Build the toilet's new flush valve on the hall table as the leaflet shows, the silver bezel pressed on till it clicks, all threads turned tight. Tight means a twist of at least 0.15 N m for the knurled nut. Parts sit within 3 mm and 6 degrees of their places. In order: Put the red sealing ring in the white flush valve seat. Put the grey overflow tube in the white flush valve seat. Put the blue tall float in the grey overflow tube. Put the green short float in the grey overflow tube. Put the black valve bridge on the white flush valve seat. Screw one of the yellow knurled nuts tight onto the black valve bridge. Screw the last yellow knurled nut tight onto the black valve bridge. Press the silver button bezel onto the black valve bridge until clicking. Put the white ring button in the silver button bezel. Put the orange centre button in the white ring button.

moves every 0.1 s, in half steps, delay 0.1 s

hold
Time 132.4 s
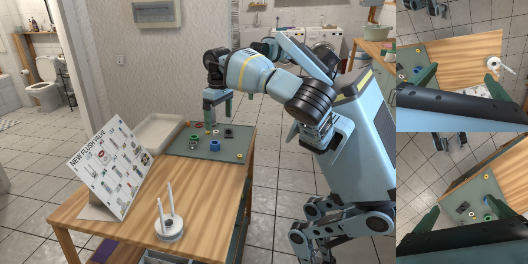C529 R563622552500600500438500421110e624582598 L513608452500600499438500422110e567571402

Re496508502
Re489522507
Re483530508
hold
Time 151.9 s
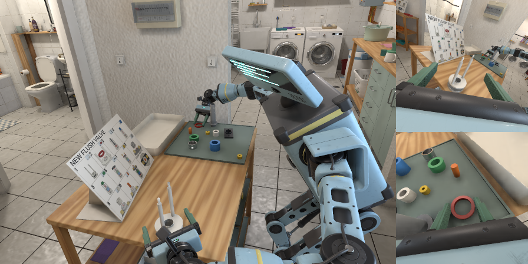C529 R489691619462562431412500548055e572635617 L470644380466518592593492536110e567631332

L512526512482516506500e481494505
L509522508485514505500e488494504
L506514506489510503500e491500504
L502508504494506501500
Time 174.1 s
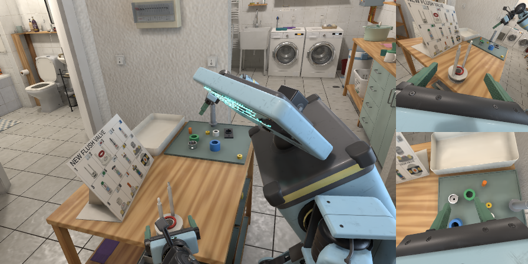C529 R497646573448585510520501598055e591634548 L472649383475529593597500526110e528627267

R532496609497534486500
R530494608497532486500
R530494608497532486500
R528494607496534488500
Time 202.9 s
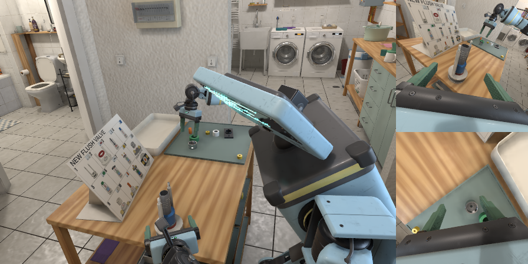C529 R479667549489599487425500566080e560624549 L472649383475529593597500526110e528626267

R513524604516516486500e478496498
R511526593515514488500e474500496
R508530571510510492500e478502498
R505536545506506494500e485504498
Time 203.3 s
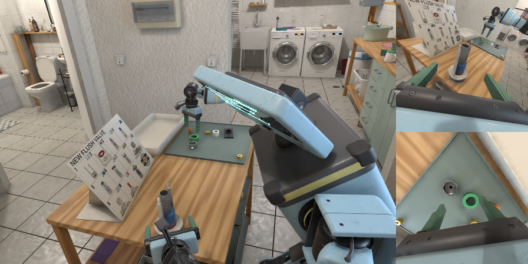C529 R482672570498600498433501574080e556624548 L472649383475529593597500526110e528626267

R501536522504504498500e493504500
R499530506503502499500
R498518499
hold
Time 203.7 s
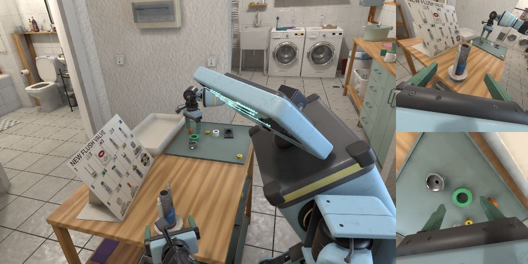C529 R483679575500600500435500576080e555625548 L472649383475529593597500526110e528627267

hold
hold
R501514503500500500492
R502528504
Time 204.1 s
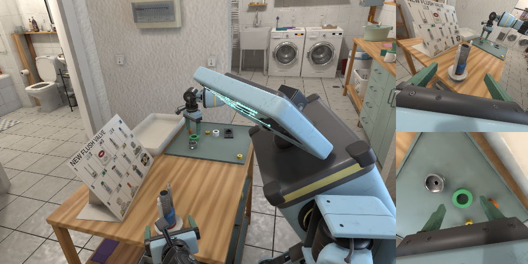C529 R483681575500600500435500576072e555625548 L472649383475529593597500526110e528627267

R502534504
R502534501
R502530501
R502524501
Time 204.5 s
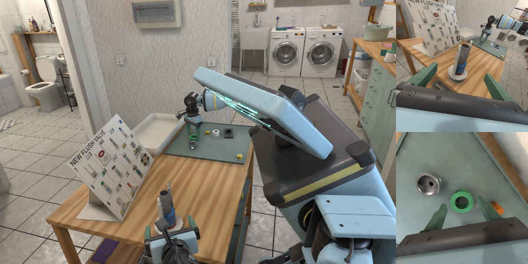C529 R483688575500600500434500576072e555627548 L472649383475529593597500526110e528627267

R500518500
R500514500
R500508500
hold
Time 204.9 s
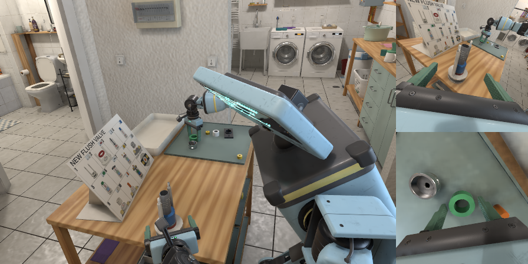C529 R483691575500600500434500576072e555627548 L472649383475529593597500526110e528627267

hold
R498500499500500500472
hold
R500500500
hold
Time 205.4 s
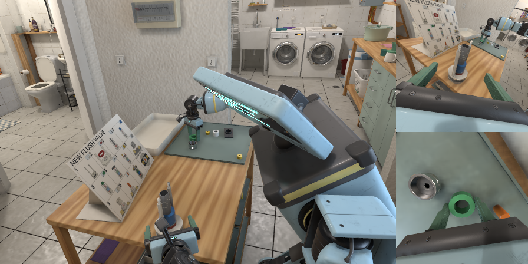C529 R483691575500600500434500576055e555627547 L472649383475529593597500526110e528627267

hold
hold
R500482500
R500464500
R500446500
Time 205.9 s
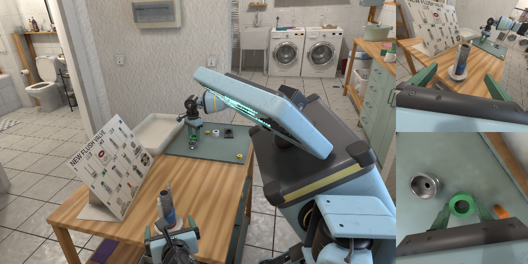C529 R483688575500600500434500576055e555627548 L472649383475529593597500526110e528627267

R500436496
R496430472500496500500
R493432442500490500500
R490446417500486500500
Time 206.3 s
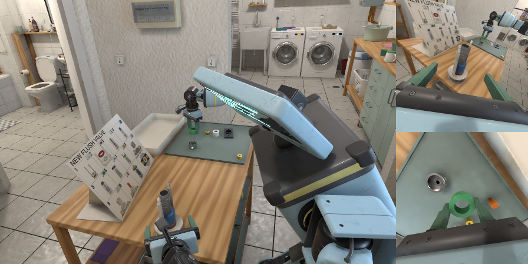C529 R483675571500600500433500574055e556624548 L472649383475529593597500526110e528627267

R489462399500486500500
R488472394498484499500
R487476391498484499500e488486497 Le498500499
R487478391498484499500
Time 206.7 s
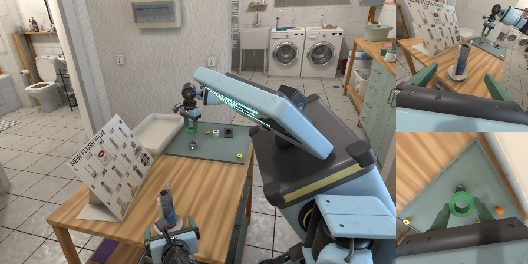C529 R480666550500600500425499566055e556623548 L472649383475529593597500526110e528627267

R487474391498484499500
R487476391498482499500
R487478391500482500500
R489476392500484500500
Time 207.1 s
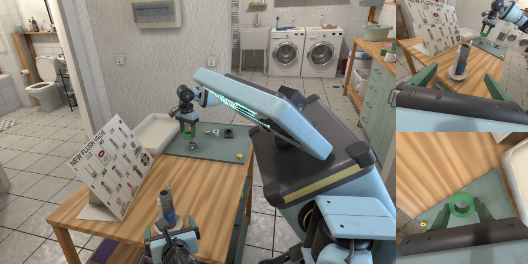C529 R477661526500600501417499556055e549620546 L472649383475529593597500526110e528627267

R489476392498484499500
R487476391498484499500
R487478391498484499500e441476470
R488476394500484500500e441470466
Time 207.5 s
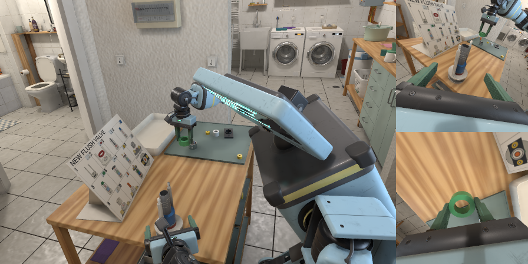C529 R475656502500600501411500545055e537616541 L472649383475529593597500526110e528626267

R488476394500484500500e436470458
R489476392498484499500
R486476393498482499500
R486476393500482500500
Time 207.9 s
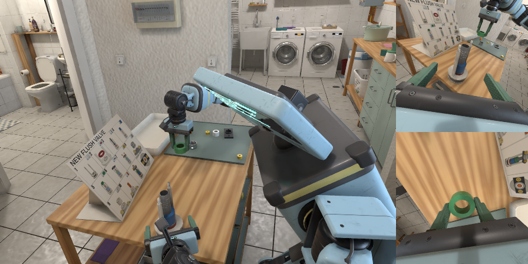C529 R472650479500600500406500534055e523610530 L472649383475529593597500526110e528627267

R489476392500484500500
R488474394499484502500e443470432
R488476394499484502500e448470428
R488476394498484499500e449474422
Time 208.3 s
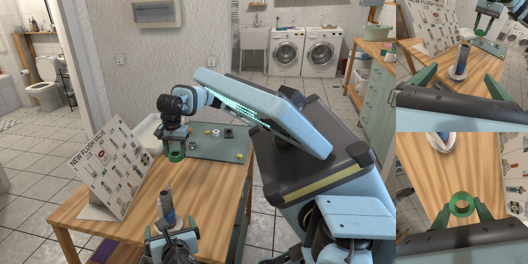C529 R469645456500600501402500522055e510604515 L472649383475529593597500526110e528626267

R487478391498484499500e453478417
R487476391499484502500
R488478394499484502500
R489480399499484502500
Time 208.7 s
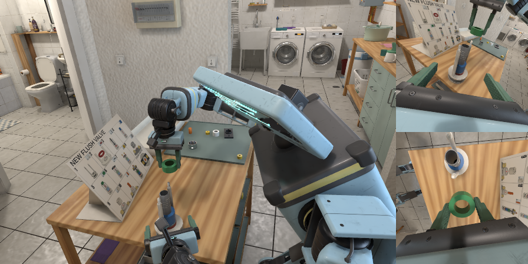C529 R466640432500600501400500510055e501600496 L472649383475529593597500526110e528626267

R490488409500486500500
R493506432500490500500
R494524456499494502500
R495534481499496502500
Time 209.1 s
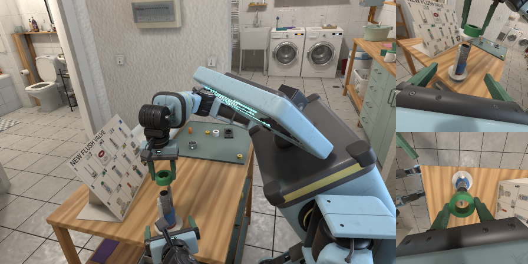C529 R464639414500600501400500501055e496600482 L472649383475529593597500526110e528626267

R499532494
R500520500
hold
hold
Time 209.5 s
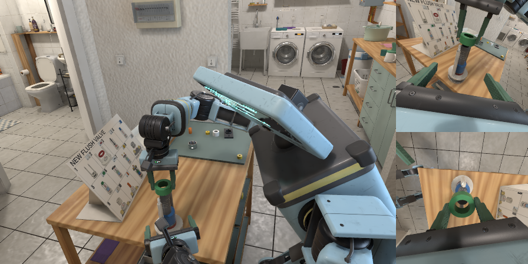C529 R464645413500600500400500499055e496602482 L472649383475529593597500526110e528626267

hold
R499502502
R499506502
R499508502
R499510502
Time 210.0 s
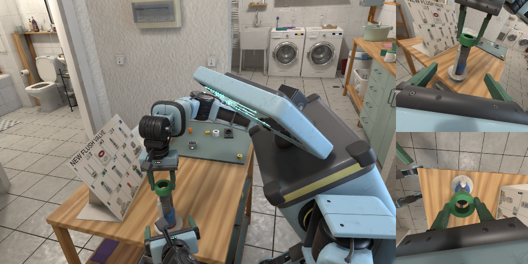C529 R464645413500600500400500499055e496603482 L472649383475529593597500526110e528626267

R500510500
R500510500
R500510500
R500510500
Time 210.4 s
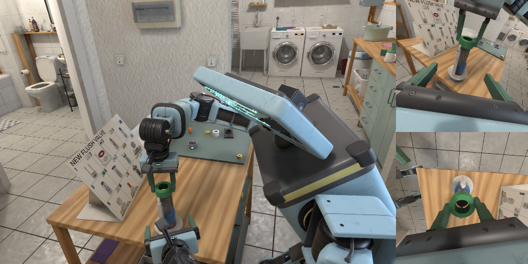C529 R464648413500600500400500500055e495604483 L472649383475529593597500526110e528626267

R500510500
R500510500
R500508500
hold
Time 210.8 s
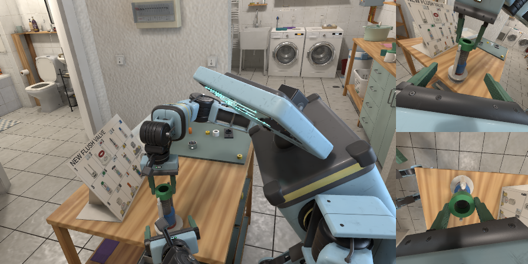C529 R464650413500600500400500499055e495605483 L472649383475529593597500526110e528626267

hold
hold
R500508500
R500518500
R500528500e500506504
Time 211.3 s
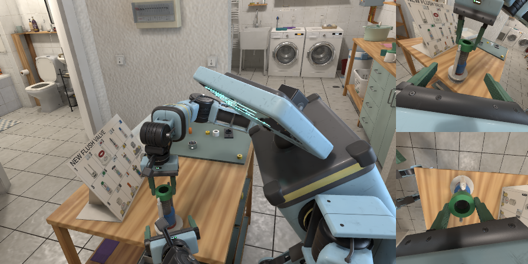C529 R464651413500600500400500499055e495606483 L472649383475529593597500526110e528626267

R500534500
R500540500
R500546500
R500542500
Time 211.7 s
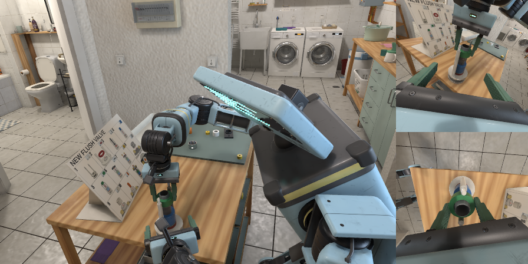C529 R464659413500600501400500499055e494609484 L472649383475529593597500526110e528626267

R500534500
R500526500
R500520500
R499514502
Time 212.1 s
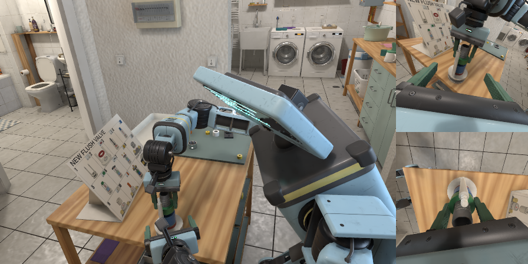C529 R464666413500600500400500499055e494612484 L472649383475529593597500526110e528626267

R500510500
R500506500
hold
hold
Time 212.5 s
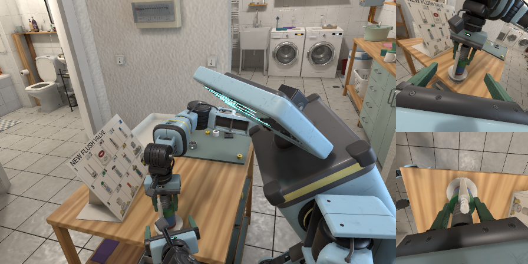C529 R464668413500600501400500499055e493613484 L472649383475529593597500526110e528626267

hold
R500500500500500500521
hold
hold
hold
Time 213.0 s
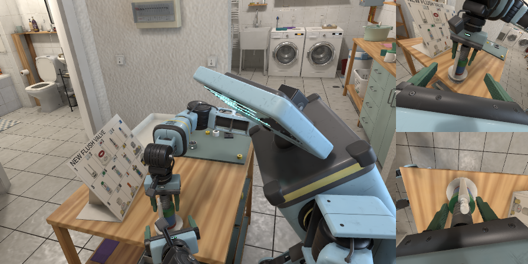C529 R464668413500600500400500499076e493613484 L472649383475529593597500526110e528626267

R500490500
R500474500
R500456500
R502442501501500498500
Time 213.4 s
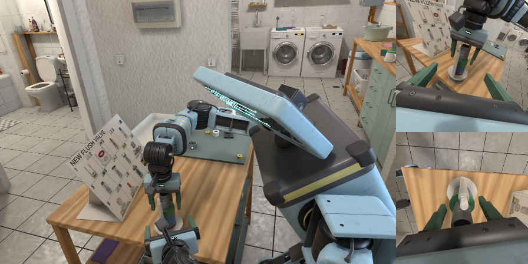C529 R464665413500600500400500499076e494611484 L472649383475529593597500526110e528626267

R502424501
R500408500
R505408515
R517424541e523458535
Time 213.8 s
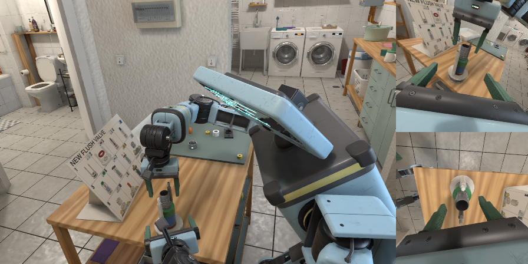C529 R464647414500600501400500499076e496602483 L472649383475529593597500526110e528626267

R529454572
R537488593
R539512601500502500500
R539522601
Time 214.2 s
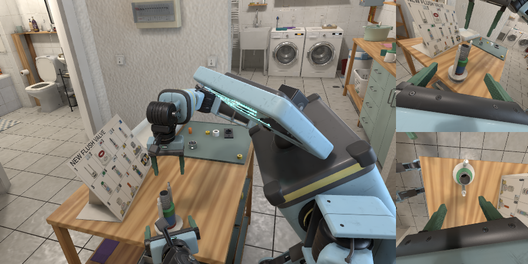C529 R470639430500600501400500500076e503601501 L472649383475529593597500526110e528626267

R541524601
R541524601e558522592
R540524602e566520588
R540522602500502500500
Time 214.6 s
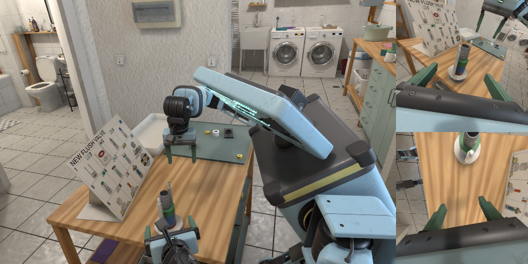C529 R479644452500600500400500500076e515606522 L472649383475529593597500526110e528626267

R540522602
R540522602
R540522602
R539522601501502498500
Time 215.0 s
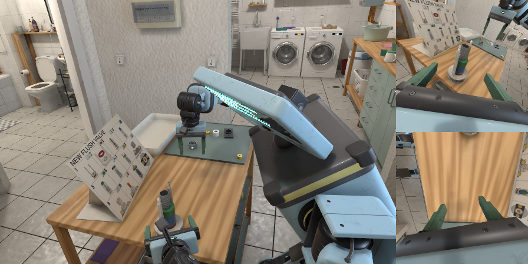C529 R488649474499600500400499501076e533613538 L472649383475529593597500526110e528626267

R539522601
R540522602
R541522601502502501500
R540522600
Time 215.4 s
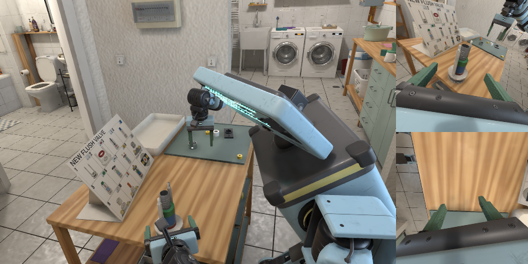C529 R497654497500600500400500502076e555621547 L472649383475529593597500526110e528626267

R539522601
R539522604
R540520602
R540520600e578524499 Le502500501
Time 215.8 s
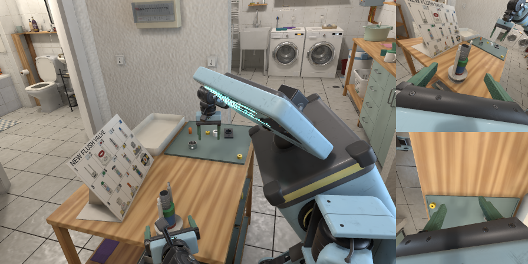C529 R506659519500600500400500503076e576626550 L472649383475529593597500526110e528626267

R539522601502502501500
R539522601
R540522602501502498500
R539522601e545516488
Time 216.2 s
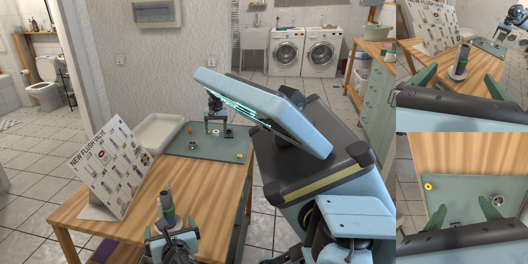C529 R515664541500600500400500504076e590630548 L472649383475529593597500526110e528626267

R539522601
R539520601502502501500
R540520602
R539522601e515504495
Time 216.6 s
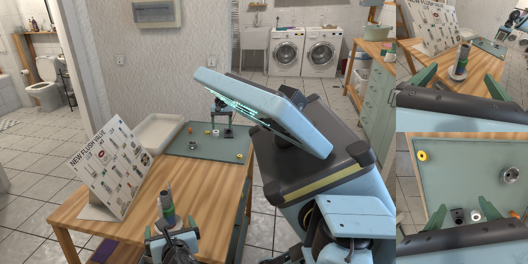C529 R524668563500600500400500505076e597631546 L472649383475529593597500526110e528626267

R536522598e504508498
R535522592
R528526576
R519532554503502499500
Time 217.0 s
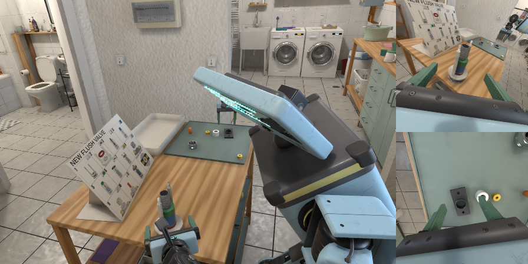C529 R532673584500600499400500505076e598632546 L472649383475529593597500526110e528626267

R509534531
R502534513
R501526503500500500500
R500512500
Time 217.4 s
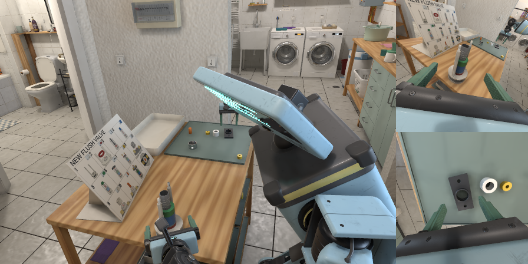C529 R534681590500600500400500506076e597631546 L472649383475529593597500526110e528626267

hold
hold
hold
R498514496500500500492
R497528493e501510498
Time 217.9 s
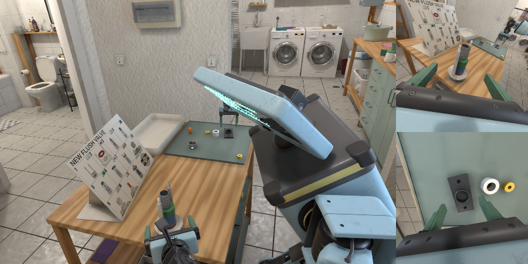C529 R534682590500600500400500506076e598631546 L472649383475529593597500526110e528626267

R497534493
R496534495
R499530497500498500500
R501524498
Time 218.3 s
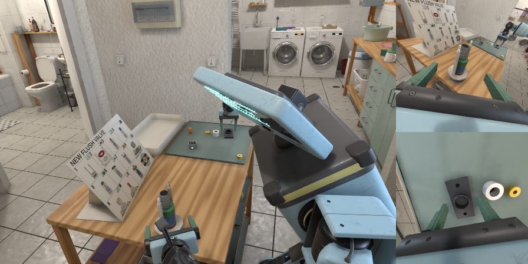C529 R533689588500600500400500505068e598633546 L472649383475529593597500526110e528626267

R500518500
R500514500
hold
R500502500
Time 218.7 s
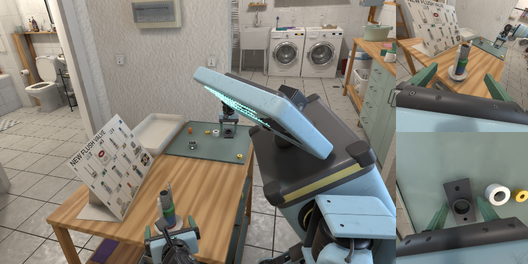C529 R533693588500600500400500505068e598633546 L472649383475529593597500526110e528626267

hold
hold
R500500500500500500472
hold
hold
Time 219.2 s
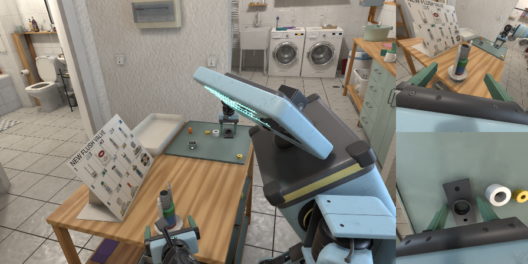C529 R533693588500600500400500505052e598633546 L472649383475529593597500526110e528626267

hold
hold
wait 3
R500482500
R500464500
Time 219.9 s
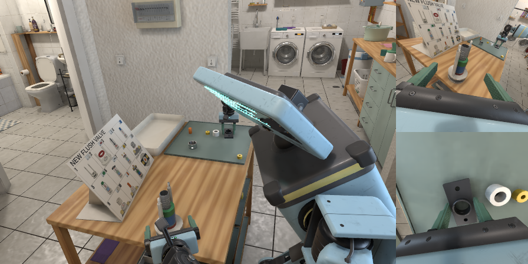C529 R533692588500600500400500505051e598633546 L472649383475529593597500526110e528626267

R500448500e500500500
R499438494e500500500
R489430472
R479432447500502500500
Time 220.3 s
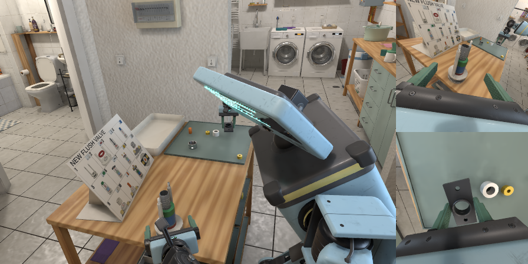C529 R532678586500600500400500505051e598632546 L472649383475529593597500526110e528626267

R468448422500504500500e500500500
R463466407e494504501
R460474400498504499500e489504503
R460478398
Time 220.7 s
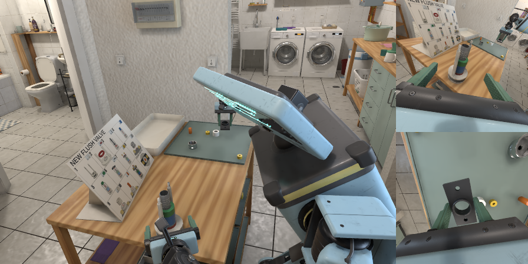C529 R525669567500600501400500508051e597632546 L472649383476529593597500526110e528626267

R460480398497504501500
R460480398
R460480398498504499500
R460482398498504499500e450490509
